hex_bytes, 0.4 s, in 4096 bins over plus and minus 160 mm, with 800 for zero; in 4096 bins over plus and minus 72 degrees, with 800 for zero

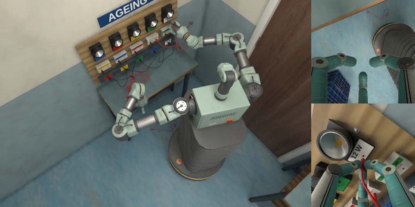R 81 1160 1242, -63 0 78, 0 100 1, 6, tips 0 -12 146, 8 6 147, -10 5 146. L -144 1371 659, 1 100 -5, 69 3 72, 29, tips 0 22 132, 20 -11 133, -19 -11 132. Base. Camera 2298, -3 89 45, 100 3 0

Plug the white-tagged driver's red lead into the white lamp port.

80880F8B78017FB800FFF800800800800800800800800800800800800800800800CB9800800800800800800800800800800800800
